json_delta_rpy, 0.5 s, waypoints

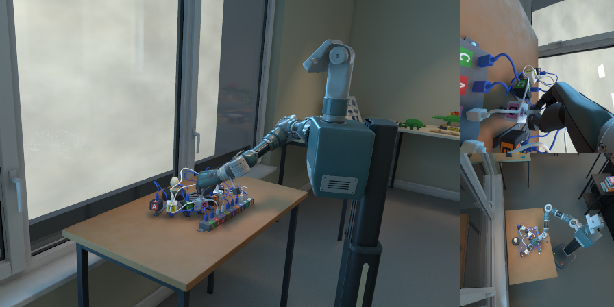R 498 -339 96, 32 -55 -77, 91 39 10, 1, tips 18 34 125, 16 55 126, 6 45 63, -10 43 56, -22 42 51. Base. Camera 281 1247 714, 6 -96 -26, -99 -8 7

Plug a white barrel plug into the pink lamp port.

{"arm": {"position": {"x": -1.9, "y": -1.7, "z": -7.0}, "rotation": {"roll": 10.0, "pitch": 4.9, "yaw": 0.4}, "grip": 0.00, "thumb": {"thumb_x": 1.0, "thumb_y": 33.1, "thumb_z": -15.0}, "index": {"index_x": 7.0, "index_y": -33.1, "index_z": -17.9}, "middle": {"middle_x": 0.0, "middle_y": -0.2, "middle_z": 0.1}, "ring": {"ring_x": -0.1, "ring_y": 0.3, "ring_z": -0.2}, "little": {"little_x": 0.4, "little_y": 0.0, "little_z": 0.0}}, "base": {"forward": -0.1, "left": -0.1, "turn_left": 0.0}}
